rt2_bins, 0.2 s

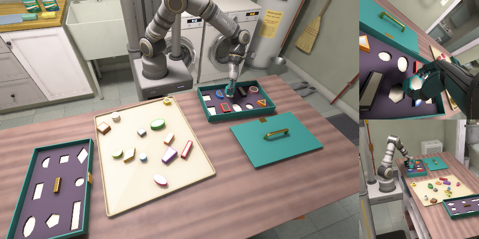R 351 303 932, 0 0 -100, 82 -58 0, 34, tips 13 15 105, 20 61 105, 5 62 105. Base. Camera 905 -142 1478, -61 21 -76, 31 95 2

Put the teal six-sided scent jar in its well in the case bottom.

0 125 134 121 127 128 127 193 128 128 128 128 128 128 128 128 128 128 128 128
